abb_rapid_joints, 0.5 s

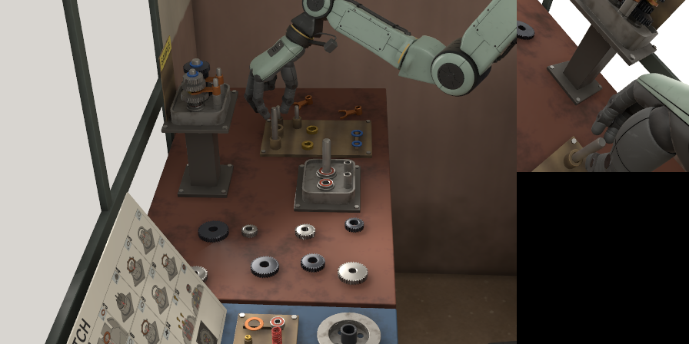R joints 10 25 83 28 -84 -47, 697 3 112, 0 0 -100, 76 65 -1, 25, tips 20 34 149, 31 78 150, 8 78 150, -13 48 80. Torso joints 757. Base. Camera -75 1550 1079, 39 -74 -55, -90 -44 -5
MoveAbsJ [9.7,25.5,82.8,27.5,-83.5,-47.2], vmax, fine, tool0;
g_MoveTo 24.9;
Set_thumb [19.7,34.3,148.9];
Set_index [30.7,78.5,150.3];
Set_middle [7.9,78.1,149.6];
Set_ring [-13.1,48.3,79.7];
Set_torso [757.3];
Set_base [0.0,0.0,0.0];

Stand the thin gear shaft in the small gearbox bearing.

MoveAbsJ [9.6,24.8,81.0,27.7,-81.2,-48.3], vmax, fine, tool0;
g_MoveTo 23.5;
Set_thumb [19.7,35.3,148.9];
Set_index [30.7,76.4,150.3];
Set_middle [7.9,78.3,149.6];
Set_ring [-13.1,48.5,79.0];
Set_base [0.2,0.0,0.0];
